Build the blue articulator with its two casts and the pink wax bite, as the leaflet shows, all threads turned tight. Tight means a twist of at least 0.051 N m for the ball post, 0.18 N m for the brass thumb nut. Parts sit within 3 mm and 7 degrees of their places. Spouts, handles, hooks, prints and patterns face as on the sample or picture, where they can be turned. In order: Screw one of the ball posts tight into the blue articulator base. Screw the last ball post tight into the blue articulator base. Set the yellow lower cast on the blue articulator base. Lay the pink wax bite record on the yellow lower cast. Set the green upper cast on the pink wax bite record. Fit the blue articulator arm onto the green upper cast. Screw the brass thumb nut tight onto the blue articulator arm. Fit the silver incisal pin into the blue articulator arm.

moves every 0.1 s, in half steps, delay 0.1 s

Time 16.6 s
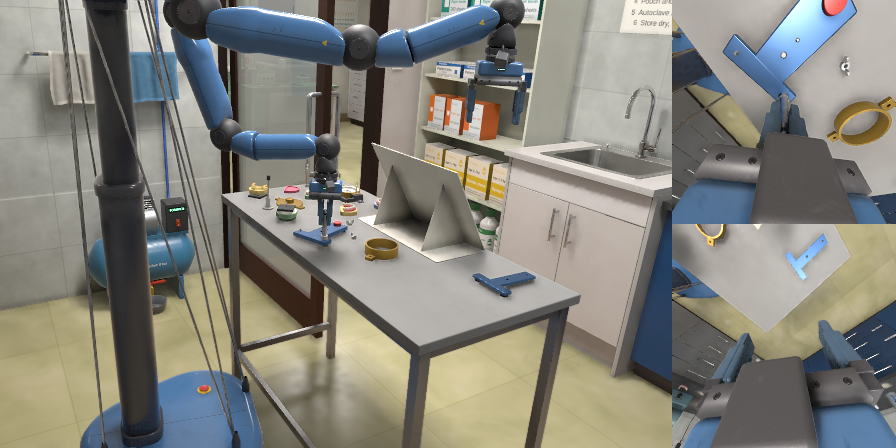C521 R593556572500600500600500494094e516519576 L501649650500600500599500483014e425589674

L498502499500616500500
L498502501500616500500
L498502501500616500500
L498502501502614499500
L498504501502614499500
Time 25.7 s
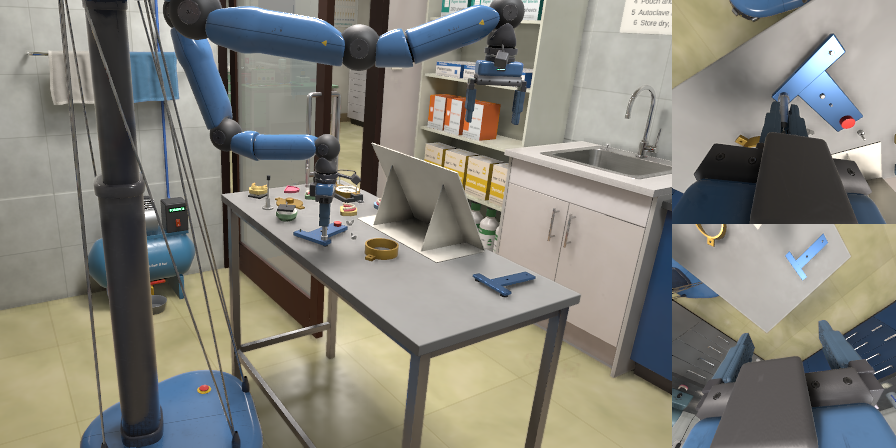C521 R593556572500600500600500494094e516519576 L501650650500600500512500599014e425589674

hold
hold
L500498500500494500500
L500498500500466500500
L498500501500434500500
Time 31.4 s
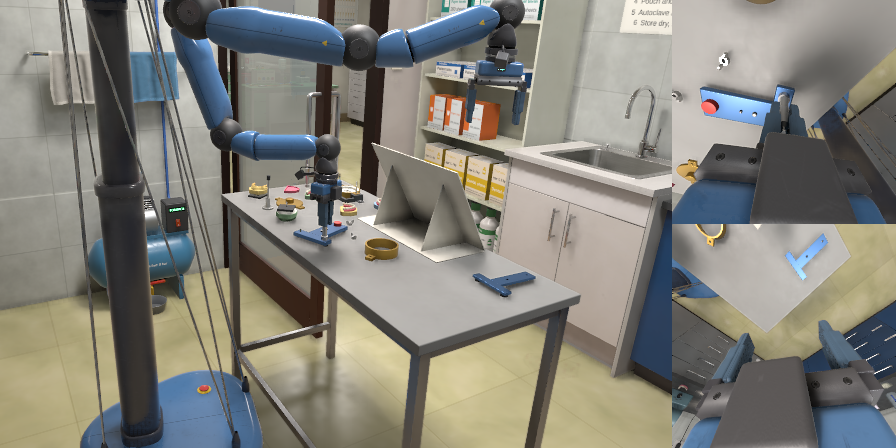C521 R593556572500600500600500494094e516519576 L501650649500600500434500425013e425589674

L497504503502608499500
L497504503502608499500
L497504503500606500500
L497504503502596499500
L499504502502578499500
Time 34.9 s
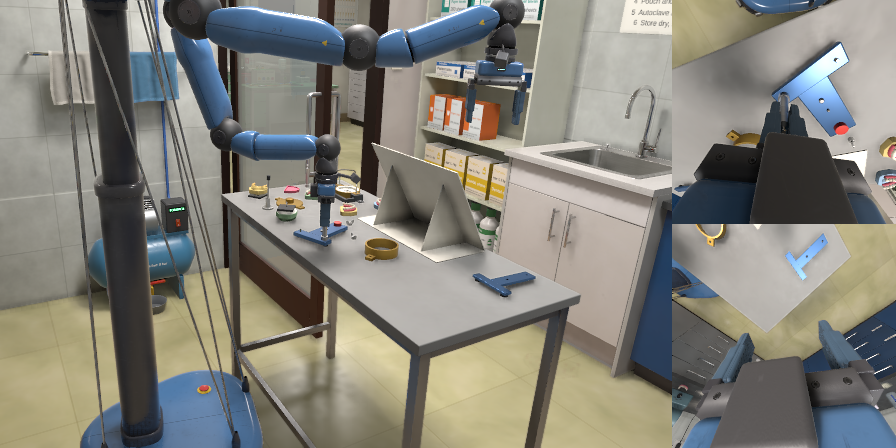C521 R593556572500600500600500494094e516519576 L501650650500600500498500600013e425589674

L498504501500522500500
hold
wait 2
L498502501
L498500501500500500510
L498500501500500500508
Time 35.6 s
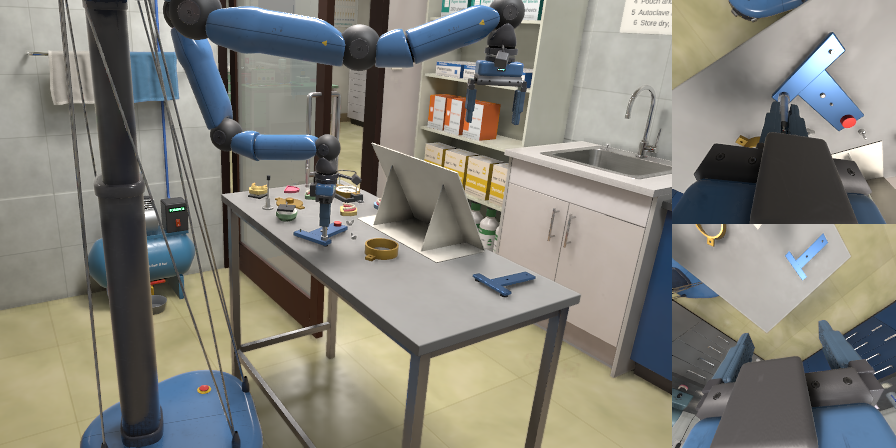C521 R593556572500600500600500494094e516519576 L501650650500600500512500599013e425589674

hold
hold
L500498500500494500500
L500498500500466500500
L500498500500434500500
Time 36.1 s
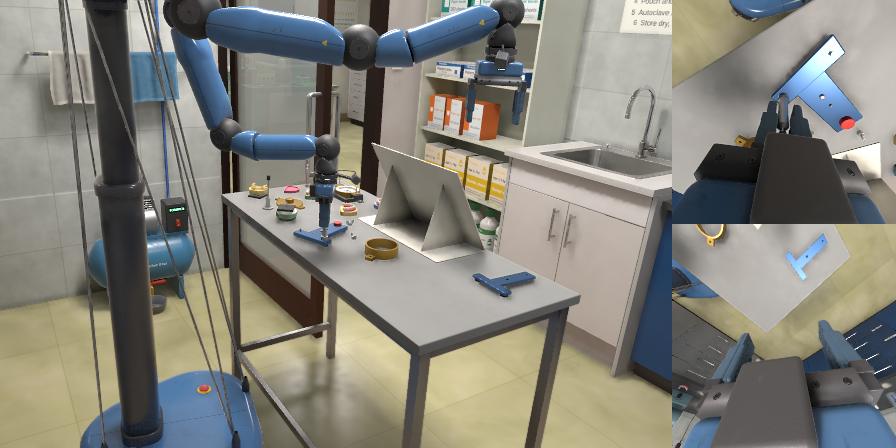C521 R593556572500600500600500494094e516519576 L501650650500600500507500600021e425589674

L500500500500408500500
L500500500500394500500
L500500500500388500500
L500500500500386500500
L500500500500386500500
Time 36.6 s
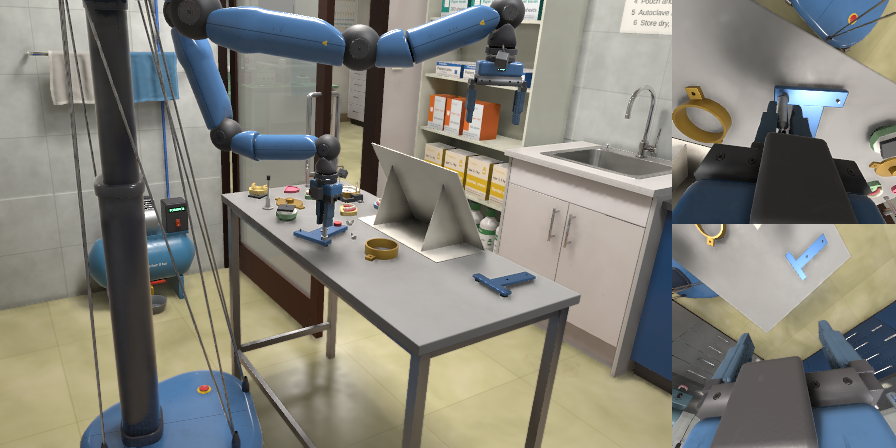C521 R593556572500600500600500494094e516519576 L501650650500600500423500564021e425589674

L500498500502388499500
L500498500502386499500
L500500500500388500500
L500500500500402500500
L498500501500420500479
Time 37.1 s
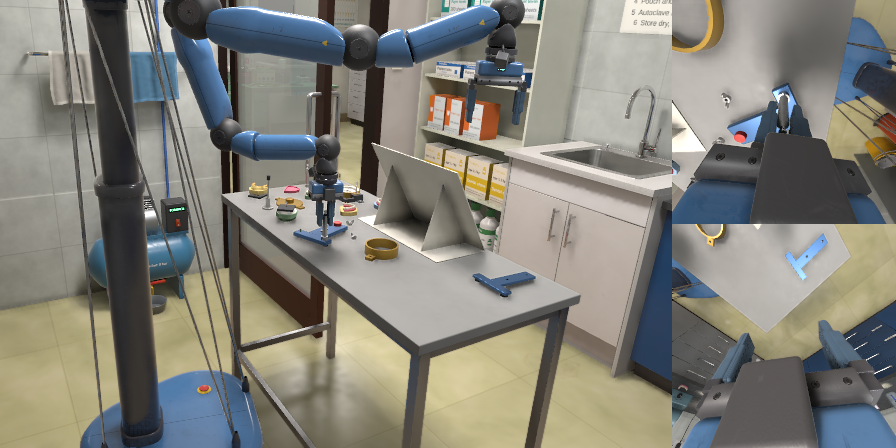C521 R593556572500600500600500494094e516519576 L501650650500600500404500472021e425589674

L498500501500454500500
hold
L500498500500498500500
hold
hold
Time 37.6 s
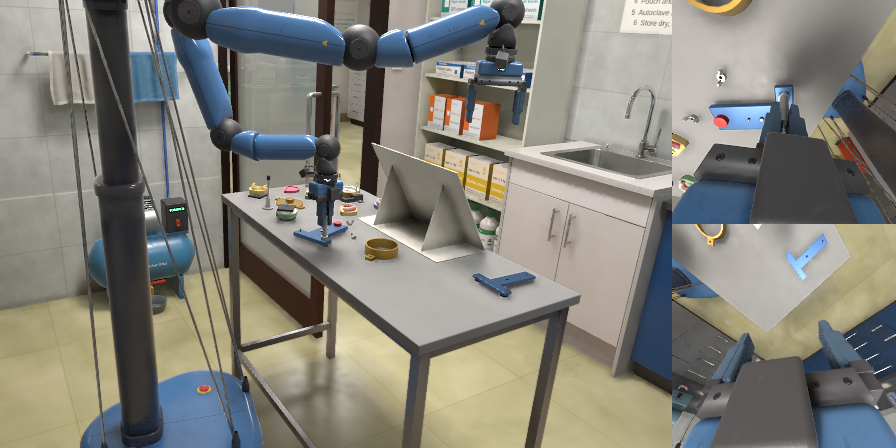C521 R594556572500600500600500494094e516519576 L501650650500600500421500438014e425589674

hold
L500500500500508500500
L500502500500518500500
L500502500500530500500
L500502500500536500500
L500502500500524500500
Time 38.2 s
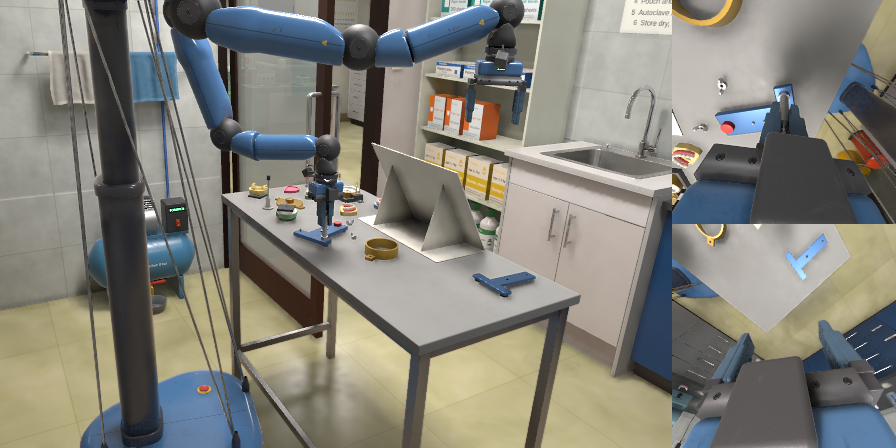C521 R593556572500600500600500494094e516519576 L501650650500600500412500453014e425589674

hold
hold
L500502500500528500500
L500502500500550500500
L498502501500536500500
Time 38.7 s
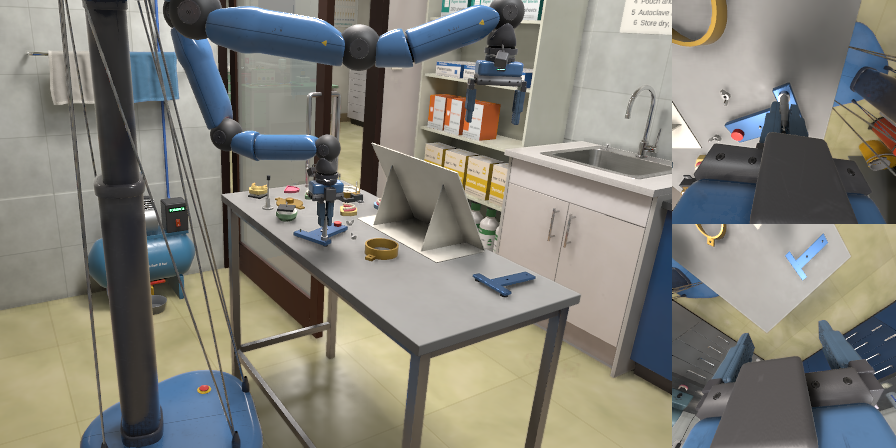C521 R593556572500600500600500494094e516519576 L501650650500600500404500472014e425589674

hold
hold
L498502499500528500500
L498502499500550500500
L498502499500536500500
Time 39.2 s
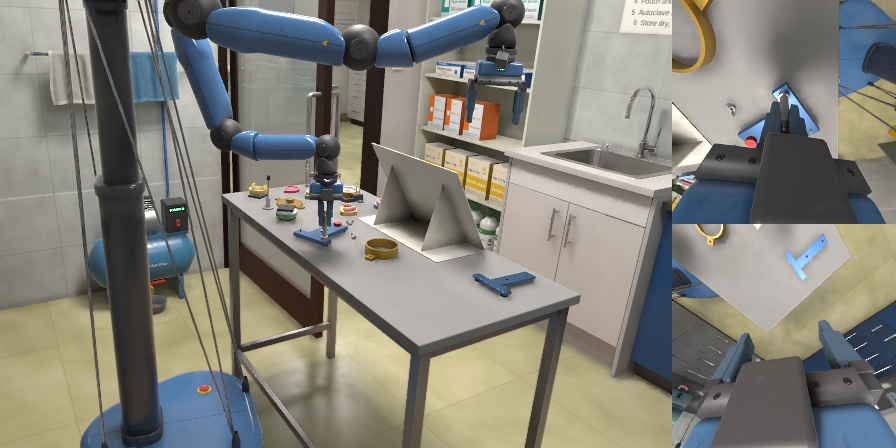C521 R593556572500600500600500494094e516519576 L501650650500600500400500497014e425589674

hold
hold
L498502499500526500500
L498502499500550500500
L498502501500536500500
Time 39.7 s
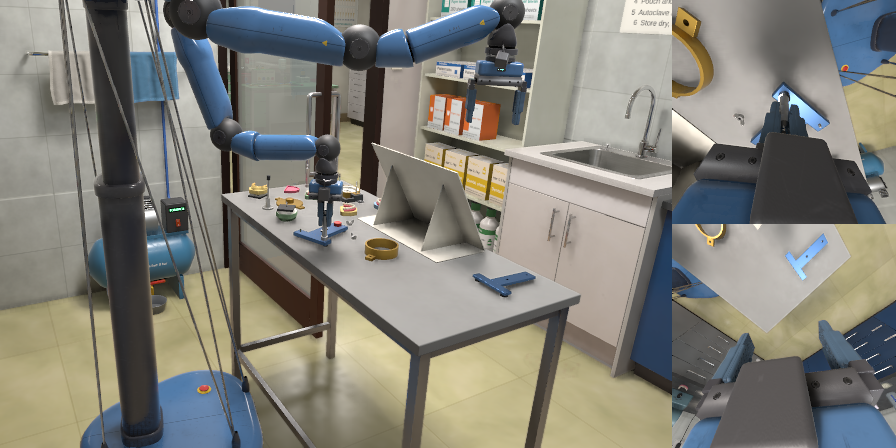C521 R593556572500600500600500494094e516519576 L501650650500600500402500520014e425589674

L498502501500514500500
hold
hold
L498502501500500500512
hold
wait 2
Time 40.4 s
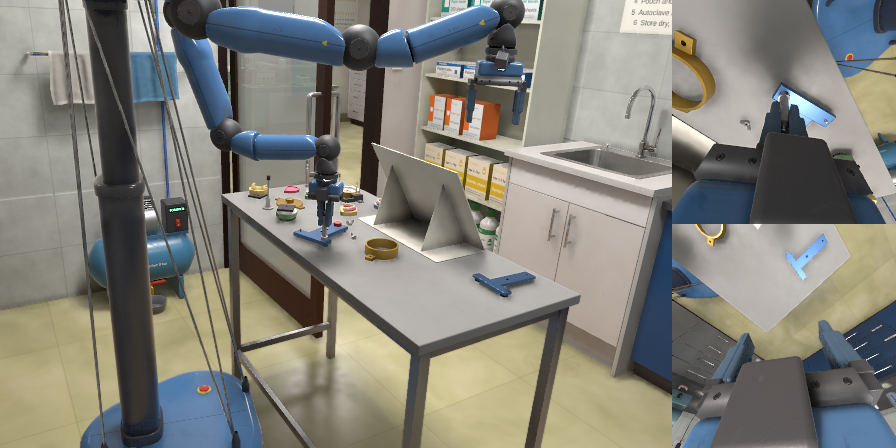C521 R593556572500600500600500494094e516519576 L501650650500600500405500531013e425589674

hold
hold
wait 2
L500486500
L500468500
L499444504500498500500
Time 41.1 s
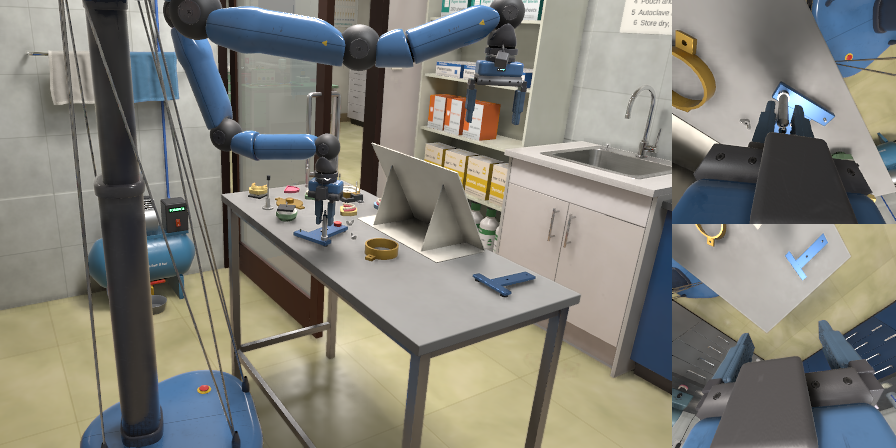C521 R593556572500600500600500494094e516519576 L501648650500600500405500531025e425589674

L497428518498492501500
L492444559496468501500
L486470604494444502500
L484488625494434502500
L485494627494434500500
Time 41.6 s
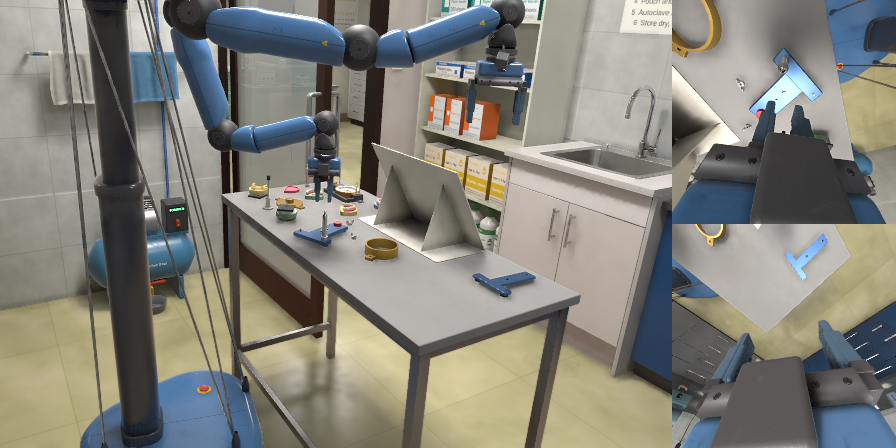C521 R593556571500600500600500494094e516519576 L499635666500600497400500501025e422591679

L485498627496432499500
L486500627496432499500
L486502625495432497500
L486502627497432497504
L486502627497434497500
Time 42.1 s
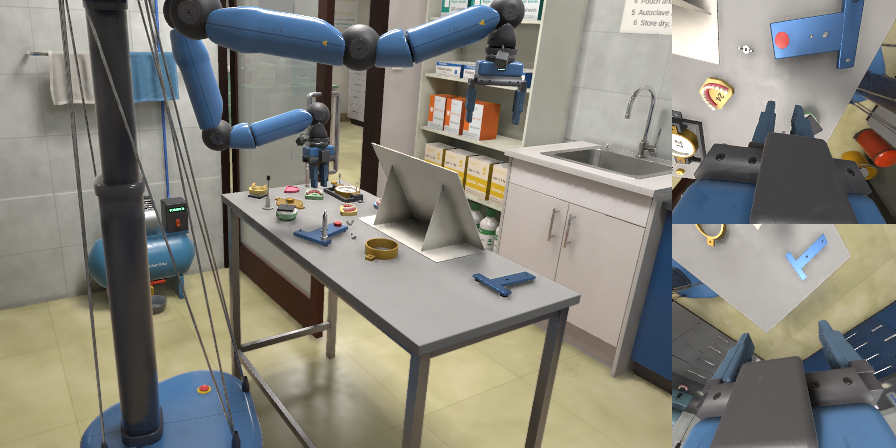C521 R593556572500600500600500494094e516519576 L496634698505600492416500445025e416593688

L487502629497434497500
L488504631499432496500
L488504631498432494500
L488502631500432494500
L488502631500432494500
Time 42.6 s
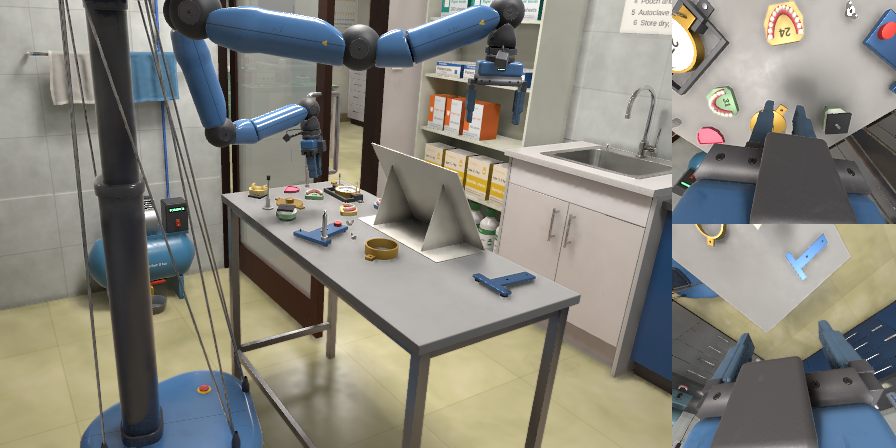C521 R593556572500600500600500494094e516519576 L491635737514599495472499404029e416592697

L488502631500432494500
L488502632503432495500
L486504633505432494500
L484504634505432494500
L484504634505432494500
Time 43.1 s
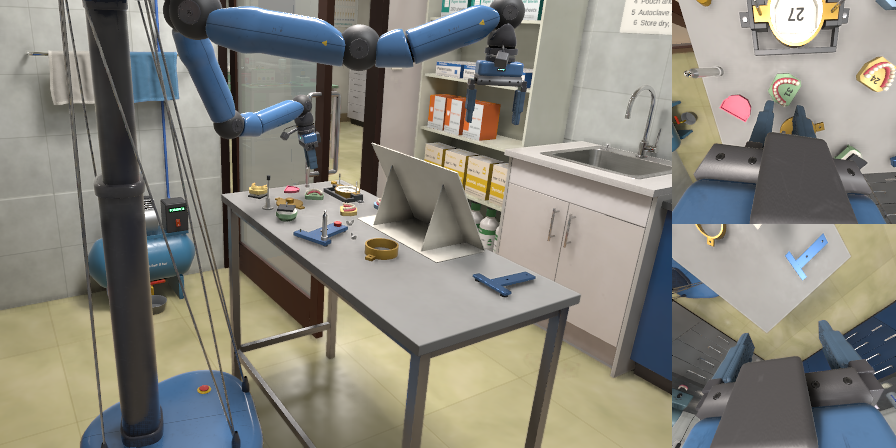C521 R593556572500600500600500494094e516519576 L487636773519598507536500407029e421587710

L486504631505434494500
L488504616505440496500
L488504597505450496500
L493508562503468497500
L495510533502484499500
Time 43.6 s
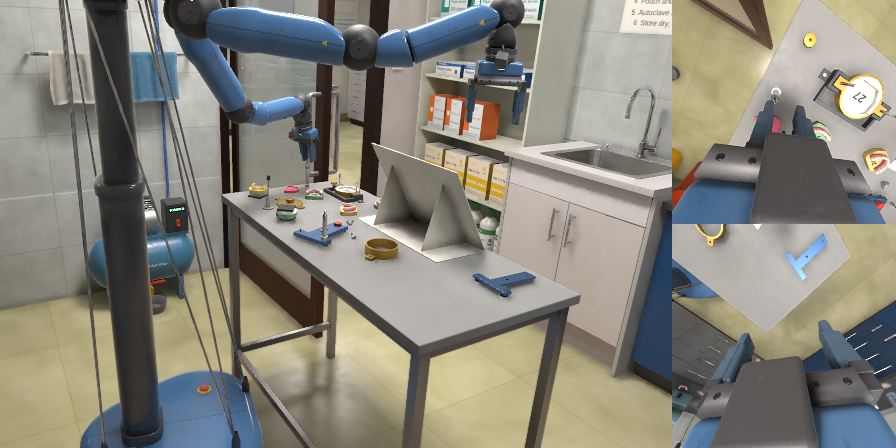C521 R593556572500600500600500494094e516519576 L484638804516597520579499439029e427578727

L499506513
L501500504502498499500
hold
L499500498
L499502498
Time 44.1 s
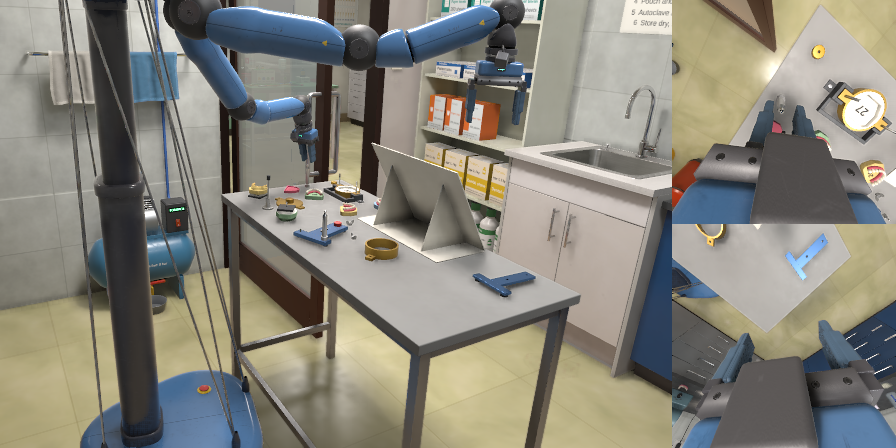C521 R593556572500600500600500494094e516519576 L483639807515597521582500443029e428576730

L498512501
L498526501
L498546501
L498560501
L498552501
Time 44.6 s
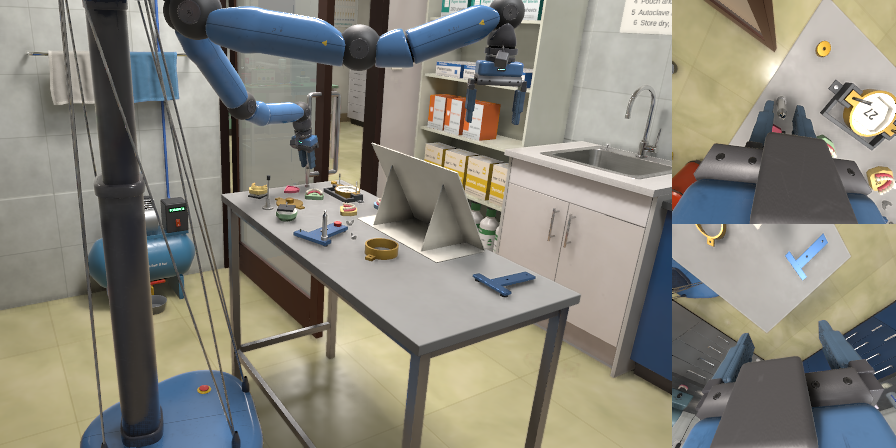C521 R593556572500600500600500494094e516519576 L483647807515597521582500443029e428575730

L500534500
L499516498
L499504498
hold
L500498500500500500471
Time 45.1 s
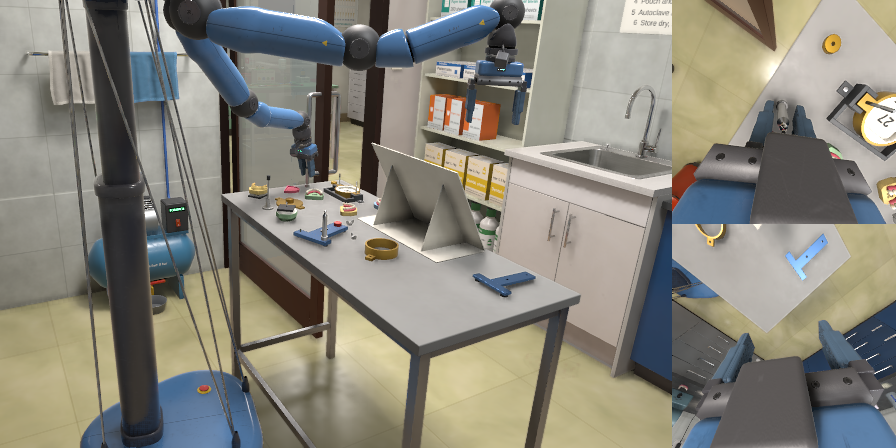C521 R593556572500600500600500494094e516519576 L483654807515597521582500443029e430573732

hold
hold
hold
hold
hold
hold
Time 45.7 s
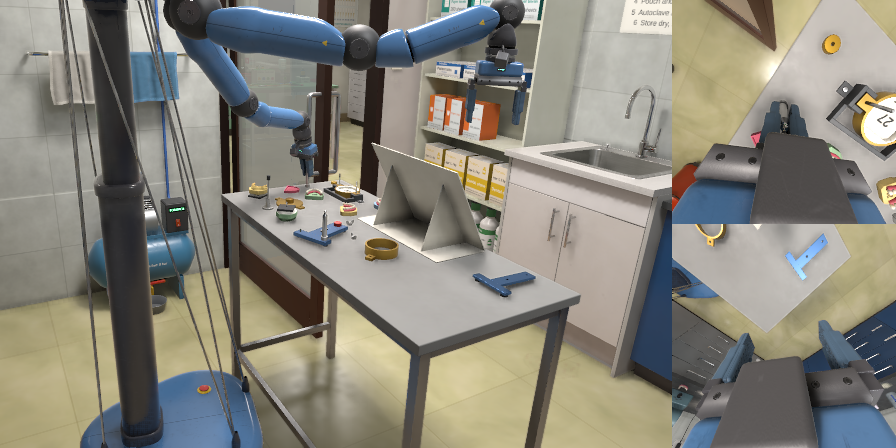C521 R593556572500600500600500494094e516519576 L483654807515597521582500443014e430573732

hold
L500488500
L499472496
L499452484500504500500
L499434467500508500500
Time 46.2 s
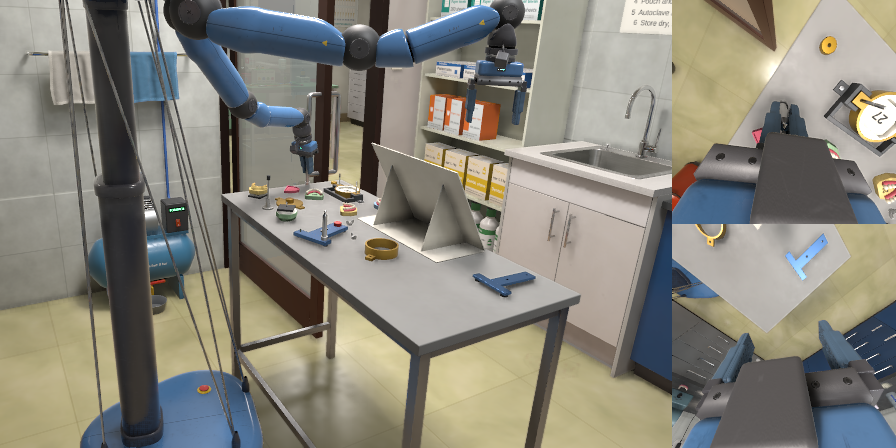C521 R593556572500600500600500494094e516519576 L483651806515597521582500443014e429574731

L501428437500514500500
L501432410500522500500
L501446394500526500500
L502460383498528501500
L501472379498530501500
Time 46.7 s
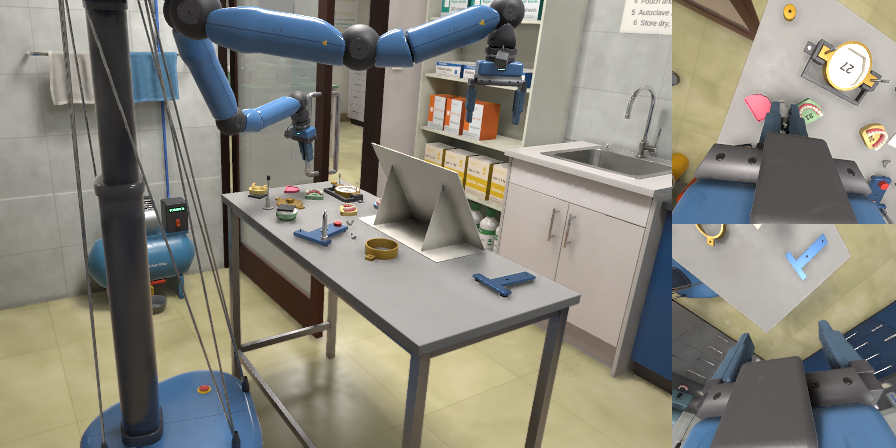C521 R593556572500600500600500494094e516519576 L483633787518596519572500431014e421585715

L501478379500530500500
L501484379500530500500
L502486377498530501500
L501490375498530501500
L500494375498530501500
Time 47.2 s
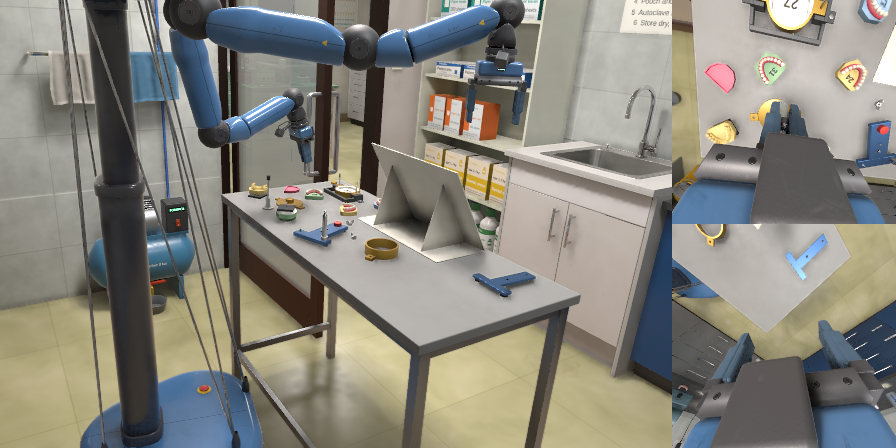C521 R593556572500600500600500494094e516519576 L484627750523596513548500412014e411593697

L500498375498530501500
L502500377498530501500
L501502375498530501500
L501506375500532500500
L500510377499532498500
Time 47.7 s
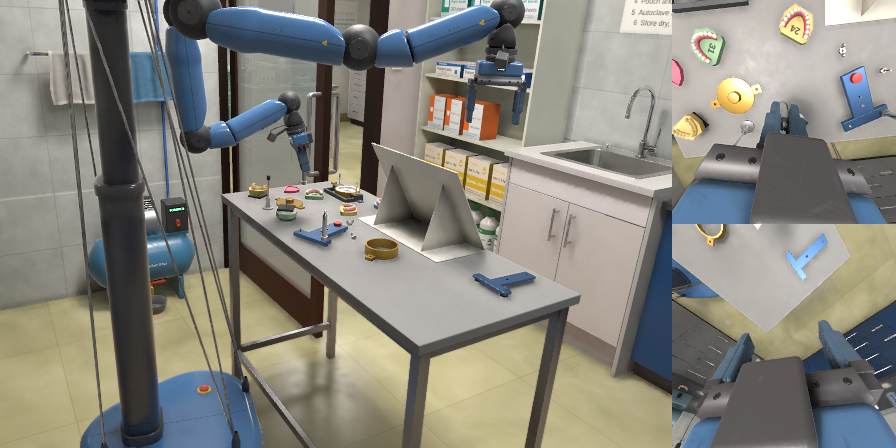C521 R593556572500600500600500494094e516519576 L484626716525597506521501402014e399595686

L500514375498530499500
L500518375498530501500
L500522377498530501500
L501532381498530501500
L501542387498528501500
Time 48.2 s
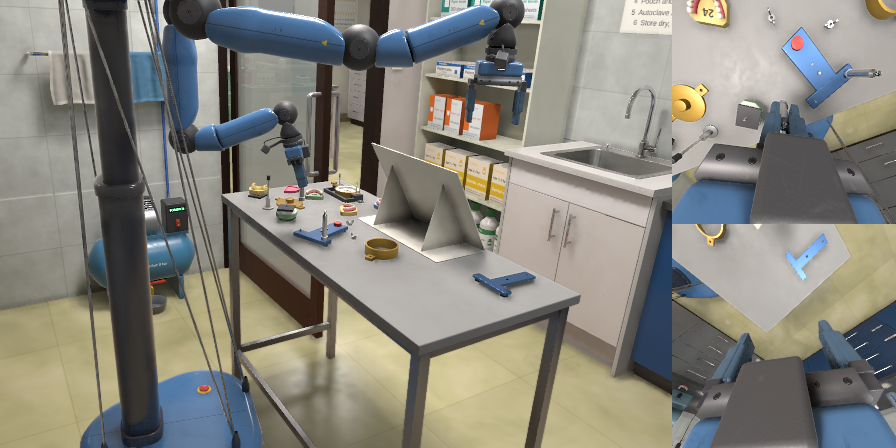C521 R593556572500600500600500494094e516519576 L483631682526597499493501400014e391595684

L499552411498522501500
L501556437498514499500
L500546465498508499500
L498532486
L499516498
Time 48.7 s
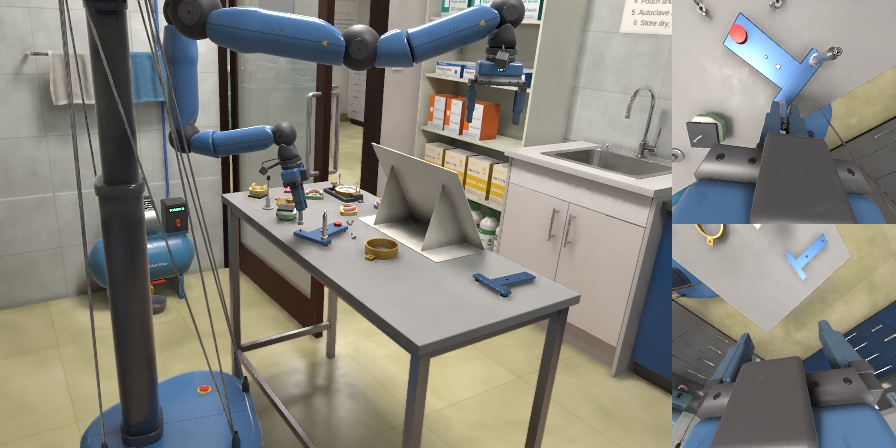C521 R593556572500600500600500494094e516519576 L483643665525597495479500402014e391595685

L500506500
hold
hold
L500502500
L502504499
L502504499
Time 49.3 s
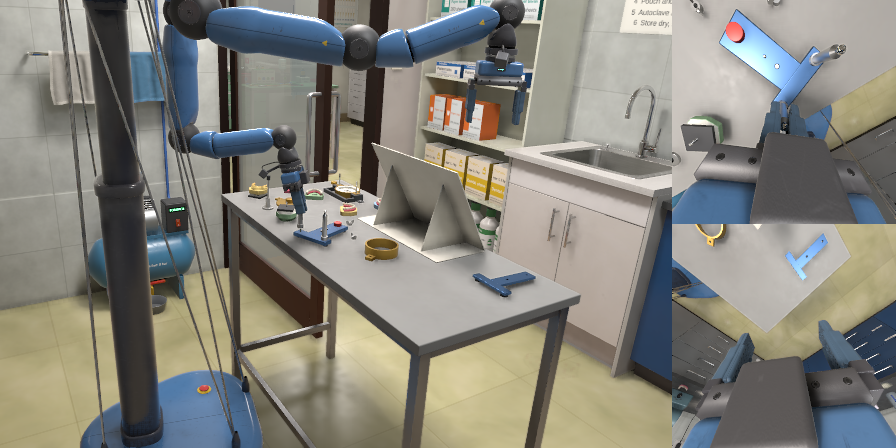C521 R593556572500600500600500494094e516519576 L483646664525597494478500402014e391595685

L500506500
L500506500
L500506500
L500508500
L500510500
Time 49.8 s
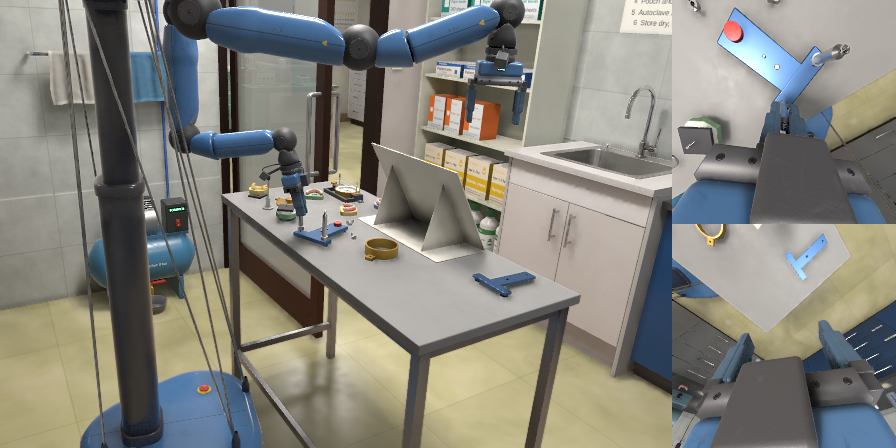C521 R593556572500600500600500494094e516519576 L484647664525597494478500402014e391595685

L500506500
L500504500
hold
hold
L500504500500500500515
hold
